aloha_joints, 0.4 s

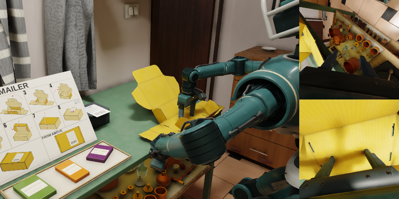R joints 79 13 -87 88 80 -90 71, 449 5 775, 0 0 -100, -6 100 0, 88. L joints 47 92 -83 121 105 -22 25, 358 295 720, 39 -54 -74, -17 75 -64, 66. Torso joints 267. Base. Camera -206 1023 1359, 61 -70 -38, -75 -66 2
[0.817, 1.597, -1.456, 2.116, 1.838, -0.380, 0.435, 0.60, 1.387, 0.228, -1.524, 1.535, 1.391, -1.567, 1.247, 0.80, 0.267, 0.000, 0.000, 0.000]

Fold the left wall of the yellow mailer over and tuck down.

[0.924, 1.642, -1.333, 2.127, 2.113, -0.636, 0.308, 0.60, 1.374, 0.232, -1.530, 1.532, 1.388, -1.554, 1.237, 0.80, 0.266, 0.000, 0.000, 0.000]
